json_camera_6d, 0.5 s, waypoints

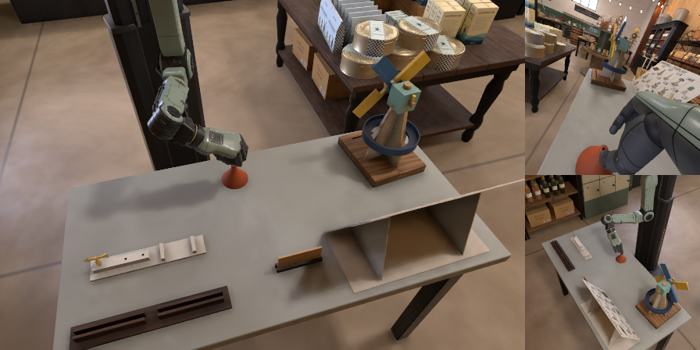R -90 -52 1097, 14 45 88, 99 -5 -14, 19, tips 20 30 148, 20 83 150, 8 52 89, -13 49 79. Camera 876, 0 -68 -74
{"arm": {"position": [-0.090, -0.052, 1.097], "rotation": [0.019, -0.890, 0.455, 0.989, -0.049, -0.136], "gripper": 0.019, "thumb": [0.020, 0.030, 0.148], "index": [0.020, 0.083, 0.150], "middle": [0.008, 0.052, 0.089], "ring": [-0.013, 0.049, 0.079]}}

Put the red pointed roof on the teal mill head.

{"arm": {"position": [-0.092, -0.031, 1.123], "rotation": [0.029, -0.885, 0.465, 0.990, -0.040, -0.137], "gripper": 0.018, "thumb": [0.020, 0.030, 0.148], "index": [0.020, 0.083, 0.150], "middle": [0.008, 0.052, 0.089], "ring": [-0.013, 0.048, 0.079]}}
